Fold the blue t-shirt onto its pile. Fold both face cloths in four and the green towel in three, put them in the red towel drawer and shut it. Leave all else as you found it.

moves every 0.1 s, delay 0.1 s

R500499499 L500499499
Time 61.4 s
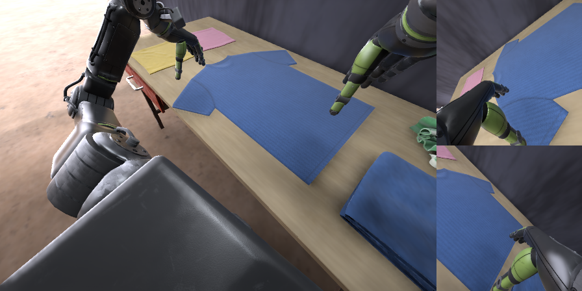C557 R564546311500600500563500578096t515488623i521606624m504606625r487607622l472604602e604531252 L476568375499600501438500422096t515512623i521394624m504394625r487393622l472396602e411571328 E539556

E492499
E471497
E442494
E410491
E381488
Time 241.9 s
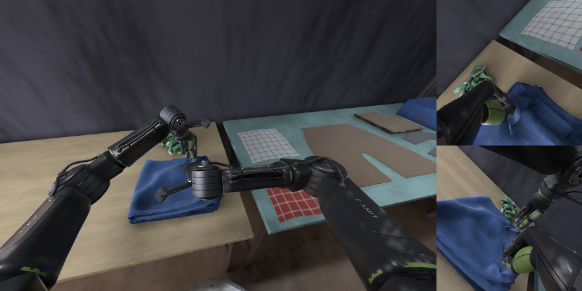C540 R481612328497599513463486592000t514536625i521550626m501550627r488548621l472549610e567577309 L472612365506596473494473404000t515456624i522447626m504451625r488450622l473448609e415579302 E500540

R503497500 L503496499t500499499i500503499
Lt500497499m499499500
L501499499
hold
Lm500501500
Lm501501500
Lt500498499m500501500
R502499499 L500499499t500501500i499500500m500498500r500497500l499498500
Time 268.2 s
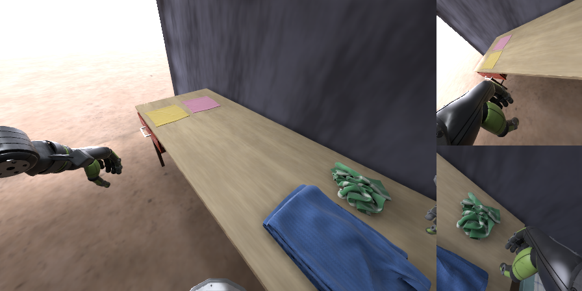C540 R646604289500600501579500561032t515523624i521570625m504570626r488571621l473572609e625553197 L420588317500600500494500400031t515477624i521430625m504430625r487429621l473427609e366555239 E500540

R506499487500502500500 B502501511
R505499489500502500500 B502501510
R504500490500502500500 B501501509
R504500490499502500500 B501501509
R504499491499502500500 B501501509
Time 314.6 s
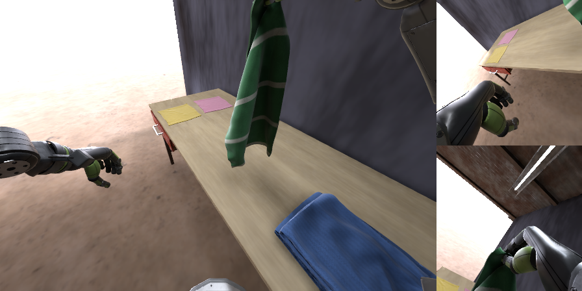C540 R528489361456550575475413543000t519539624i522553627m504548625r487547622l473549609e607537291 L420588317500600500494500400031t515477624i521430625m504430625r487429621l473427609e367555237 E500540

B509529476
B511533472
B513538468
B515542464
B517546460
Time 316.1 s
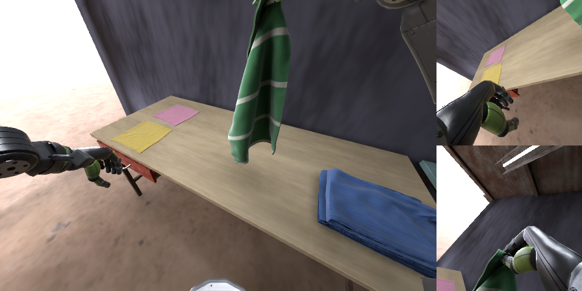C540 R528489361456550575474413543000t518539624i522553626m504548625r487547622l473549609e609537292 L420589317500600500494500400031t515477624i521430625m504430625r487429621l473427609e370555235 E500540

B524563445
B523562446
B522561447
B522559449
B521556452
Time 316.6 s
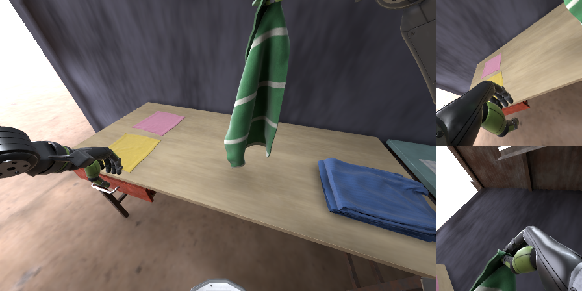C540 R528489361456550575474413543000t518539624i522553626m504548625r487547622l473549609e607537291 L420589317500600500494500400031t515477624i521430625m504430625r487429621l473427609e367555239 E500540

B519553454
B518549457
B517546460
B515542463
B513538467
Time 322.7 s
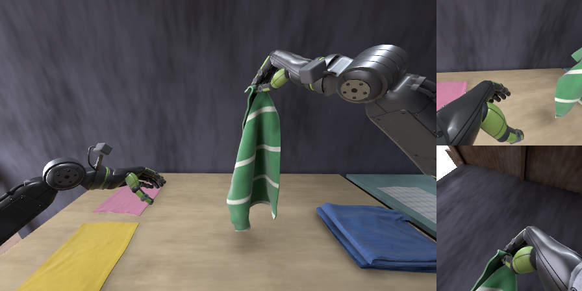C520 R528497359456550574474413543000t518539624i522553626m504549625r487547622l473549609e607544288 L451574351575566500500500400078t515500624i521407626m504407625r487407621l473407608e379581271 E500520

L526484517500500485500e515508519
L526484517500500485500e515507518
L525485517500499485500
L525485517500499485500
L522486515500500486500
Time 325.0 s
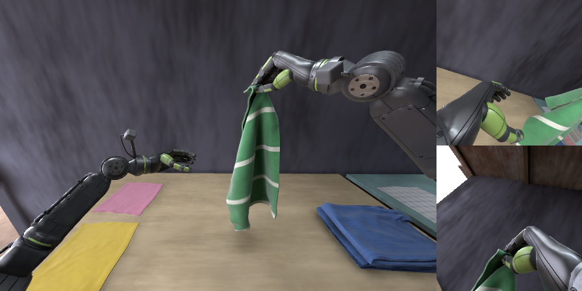C520 R528497359444550566467414538000t518539624i522553626m504549625r487547622l473549609e608547288 L474559367596526500500500400078t515500624i521407626m504407625r487407621l473407608e394588287 E500520

R501499500500489501500
R501499500500489501500
R501499499500489500500
R500500499500488500500
R500500500501489500500
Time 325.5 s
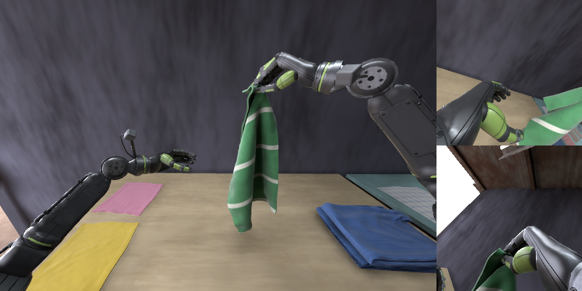C520 R528497359431550552460413530000t518539624i522553626m504548625r487547622l473549609e604552292 L474559367596526500500500400078t515500624i521407626m504407625r487407621l473407608e394588287 E500520

R500500500501489500500
R500499500500489500500
R500499500500489500500
R500500499500489500500
R500500499500489500500
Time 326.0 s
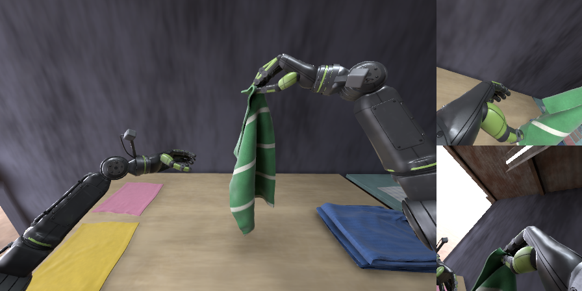C520 R528498359420549535455413520000t518539624i522553627m504548625r487547622l473549609e597553298 L474559367596526500500500400078t515500624i521407626m504407625r487407621l473407608e394588286 E500520

R500500500500489500500
R500499500500489499500
R500499500500489499500
R500499500500489500500
R500500500500490500500
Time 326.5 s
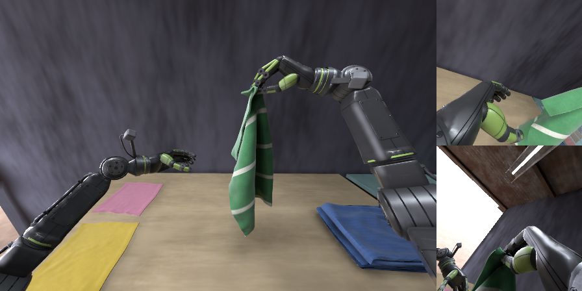C520 R528498359415550519451413511000t519539624i522553627m504548625r487547622l473549609e588550302 L474559367596526500500500400078t515500624i521407626m504407625r487407621l473407608e394588286 E500520

R500500500500490500500
R500499500500489500500
R500499500500489499500
R500499499500491499500
R500499499500493500500
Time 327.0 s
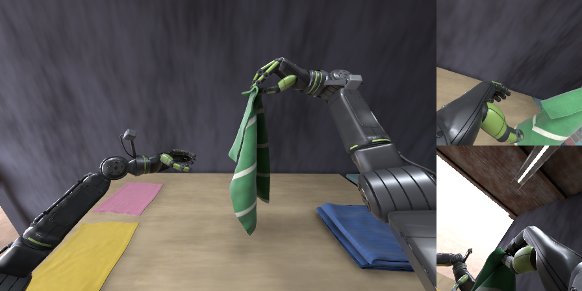C520 R528499360413550500450413500000t519539624i522553627m504548625r487547622l473549609e577540303 L474559367596526500500500400078t515500624i521407626m504407625r487407621l473407608e394588286 E500520

R500500498500494500500
R500500496500496499500e476469491
Re487483495
R500500496
hold
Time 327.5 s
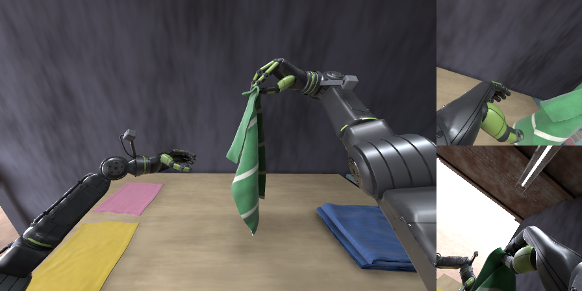C520 R528499359414550495450413497000t519539624i522553627m504548625r487547622l473549609e569528301 L474560367597526500500500400078t515500624i521407626m504407625r487407621l473407608e394588286 E500520

hold
hold
hold
hold
hold
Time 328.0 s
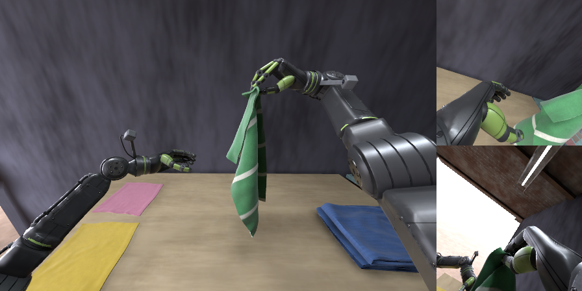C520 R528499359414550495450414497000t519539624i522553627m504548625r487547622l473549609e568528301 L474560367597526500500500400078t515500624i521407626m504407625r487407621l473407608e394588286 E500520

hold
hold
hold
hold
hold
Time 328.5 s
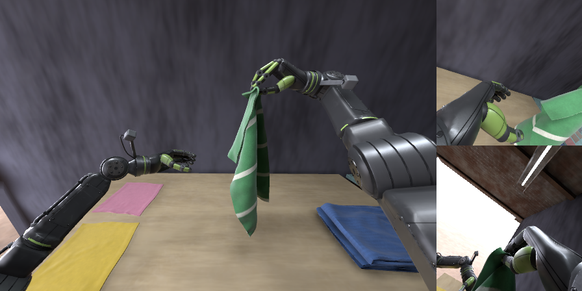C520 R528499359414550495450414497000t519539624i522553627m504548625r487547622l473549609e569528301 L474560367596526500500500400078t515500624i521407626m504407625r487407621l473407608e394588286 E500520

hold
hold
hold
hold
hold
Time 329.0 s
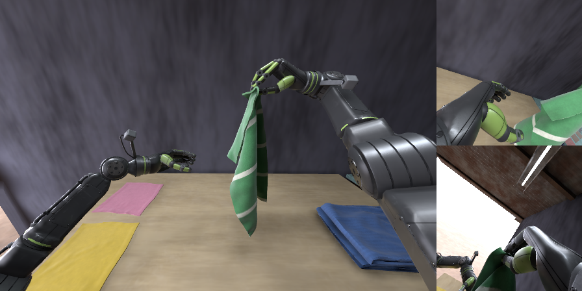C520 R528499359414550495450414497000t519539624i522553627m504548625r487547622l473549609e569528301 L474560367596526500500500400078t515500624i521407626m504407625r487407621l473407608e394588286 E500520

hold
hold
hold
hold
hold
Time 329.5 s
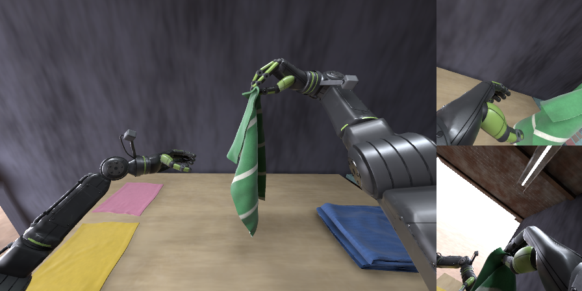C520 R528499359414550495450414497000t519539624i522553627m504548625r487547622l473549609e569528301 L474560367596526500500500400078t515500624i521407626m504407625r487407621l473407608e394588286 E500520

hold
hold
hold
hold
hold
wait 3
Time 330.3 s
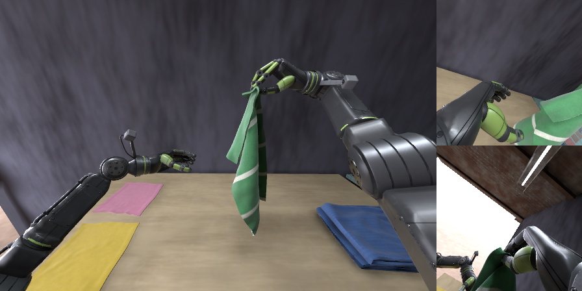C520 R528499359414550495450414497000t519539624i522553627m504548625r487547622l473549609e569528301 L474560367596526500500500400078t515500624i521407626m504407625r487407621l473407608e394588286 E500520

hold
hold
hold
hold
hold
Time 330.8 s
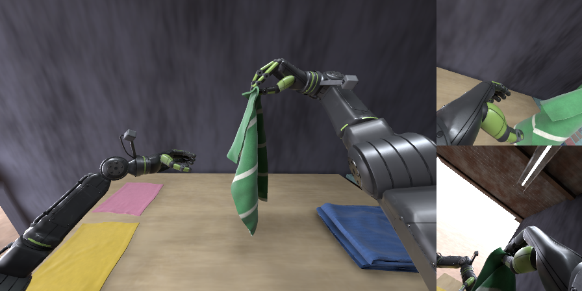C520 R528499359414550495450414497000t519539624i522553627m504548625r487547622l473549609e569528301 L474560367597526500500500400078t515500624i521407626m504407625r487407621l473407608e394588286 E500520

hold
hold
hold
hold
hold
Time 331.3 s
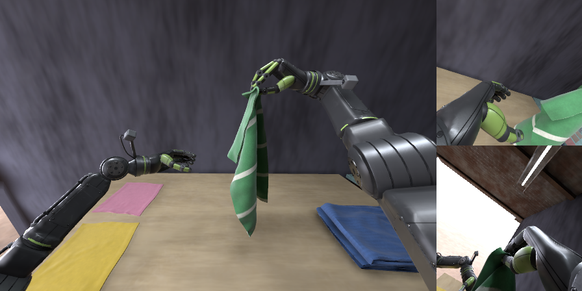C520 R528499359414550495450414497000t519539624i522553627m504548625r487547622l473549609e569528301 L474560367597526500500500400078t515500624i521407626m504407625r487407621l473407608e394588286 E500520

hold
hold
hold
hold
hold
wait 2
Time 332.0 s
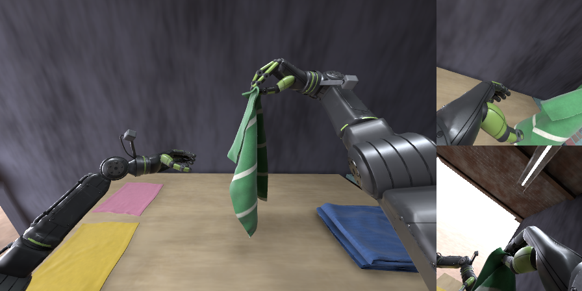C520 R528499359414550495450414497000t519539624i522553627m504548625r487547622l473549609e569528301 L474560367596526500500500400078t515500624i521407626m504407625r487407621l473407608e394588286 E500520

hold
hold
hold
hold
hold
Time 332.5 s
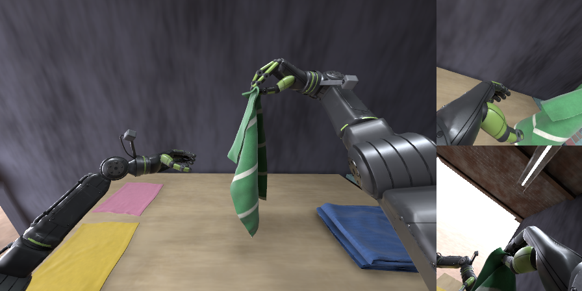C520 R528499359414550495450414497000t519539624i522553627m504548625r487547622l473549609e569528301 L474560367597526500500500400078t515500624i521407626m504407625r487407621l473407608e394588286 E500520

hold
hold
hold
hold
hold
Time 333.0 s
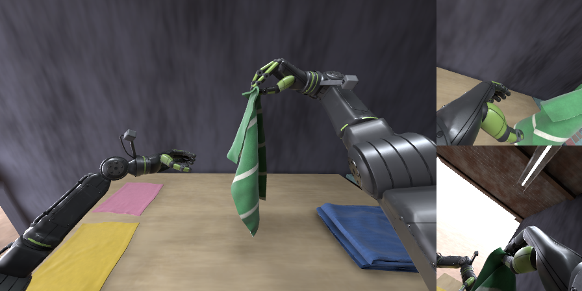C520 R528499359414550495450414497000t519539624i522553627m504548625r487547622l473549609e569528301 L474560367597526500500500400078t515500624i521407626m504407625r487407621l473407608e394588286 E500520

hold
hold
hold
hold
hold
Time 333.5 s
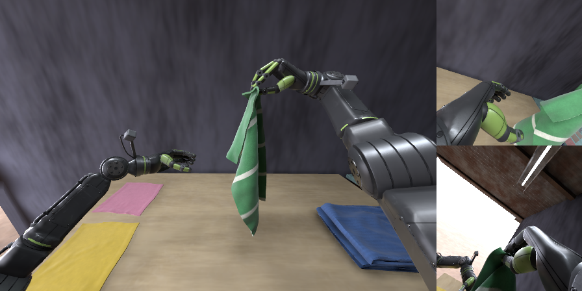C520 R528499359414550495450414497000t519539624i522553627m504548625r487547622l473549609e569528301 L474560367596526500500500400078t515500624i521407626m504407625r487407621l473407608e394588286 E500520

hold
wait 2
R501500498500501499500e509515504
R501501497499503498500e520528506
R502502495498505497500
R501503495497507495500
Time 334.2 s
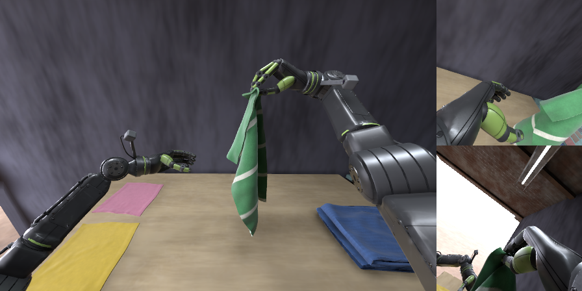C520 R528500359415553498447415501000t519539624i522553627m504548625r487547622l473549609e576537303 L474560367596526500500500400078t515500624i521407626m504407625r487407621l473407608e394588286 E500520

R501501495498508494500
R501503495497510493500
R501503495496510493500
R501503496496510493500
R501503497497510492500
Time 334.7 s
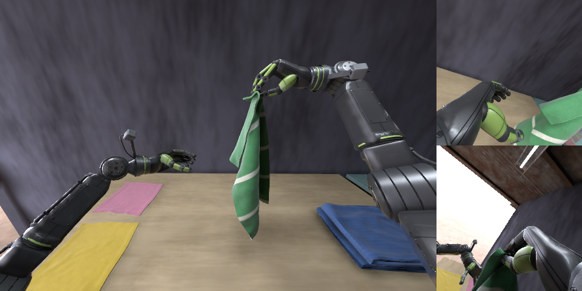C520 R529502358423563507438423515000t519539624i522553627m504548625r487547622l473549609e586543301 L474560367596526500500500400078t515500624i521407626m504407625r487407621l473407608e394588286 E500520

R502503497497511492500
R501502497497511492500
R501502496496510492500
R501503496496510492500
R501503497497511492500
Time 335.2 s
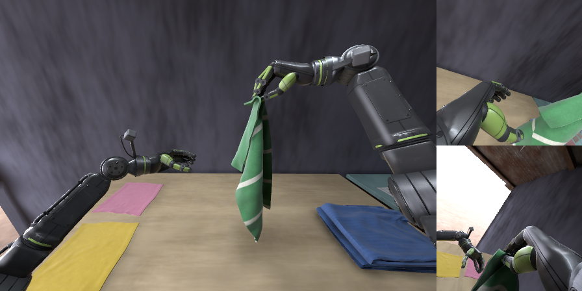C520 R530505358436575516432434533000t519538624i522553626m504548625r487547622l473549609e591541298 L474560367596526500500500400078t515500624i521407626m504407625r487407621l473407608e394588286 E500520

R501502497497511492500
R501503497496510492500
R501503497496510492500
R501503497497511492500
R500502497497511492500
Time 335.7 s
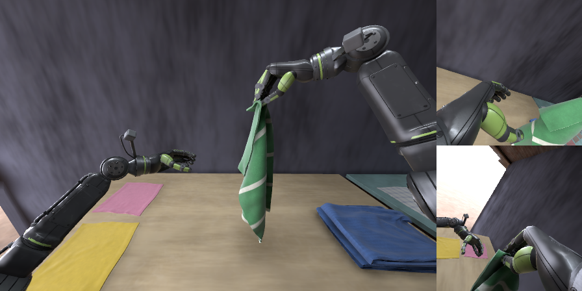C520 R531507357452585522432448551000t518538624i522553626m504548625r487547622l473549609e594536295 L474560367596526500500500400078t515500624i521407626m504407625r487407621l473407608e394588286 E500520

R500503497496510492500
R500503497496510492500
R500503497497510491500
R500503497497510491500
R501503497496510492500
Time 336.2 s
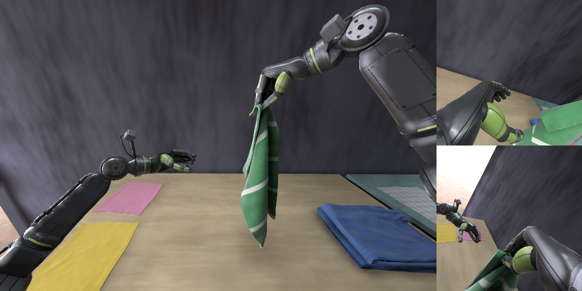C520 R531510357472593524437464569000t518538624i522553626m504548625r487547622l473549609e593530292 L474560367596526500500500400078t515500624i521407626m504407625r487407621l473407608e394588286 E500520

R501502498497509493500
R500502498498508494500
R500501498498506496500
R501500498498504497500
R501499498
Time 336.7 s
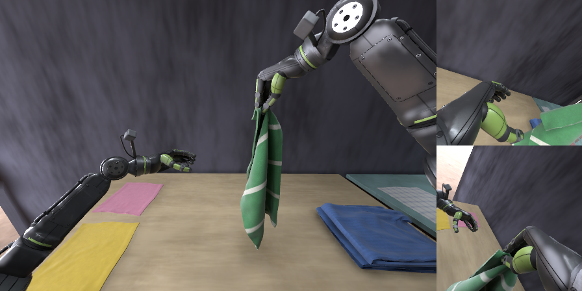C520 R532512356484596522444473579000t518538625i522553626m504548625r487547622l473549609e590526292 L474560367597526500500500400078t515500624i521407626m504407625r487407621l473407608e394588286 E500520

R500499498500501499500
hold
hold
R501499499
hold
